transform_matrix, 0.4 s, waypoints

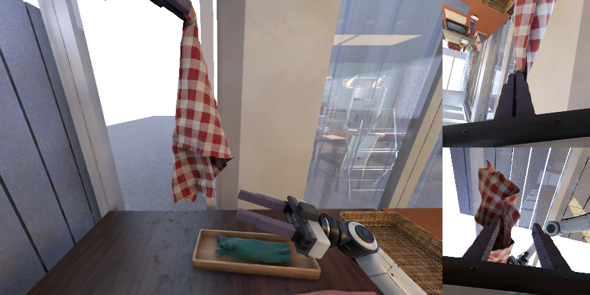R 460 -53 340, 15 96 25, -99 15 0, 61. L 505 71 741, 40 -83 -39, 79 53 -32, 2. Base. Head 0 17. Camera 163 0 574, 95 0 -30, 0 -100 0
right matrix: 0.036 -0.988 0.148 0.460 0.245 0.153 0.957 -0.053 -0.969 0.002 0.248 0.340; gripper: 0.061
left matrix: -0.471 0.785 0.401 0.505 0.179 0.531 -0.828 0.071 -0.863 -0.318 -0.391 0.741; gripper: 0.002
base: 0.000 0.000 0.000
head: -0.002 0.302

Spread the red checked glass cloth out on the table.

right matrix: 0.039 -0.986 0.165 0.460 0.244 0.169 0.955 -0.048 -0.969 0.003 0.247 0.342; gripper: 0.058
left matrix: -0.471 0.786 0.402 0.505 0.179 0.531 -0.829 0.071 -0.864 -0.318 -0.390 0.742; gripper: 0.005
head: -0.002 0.304
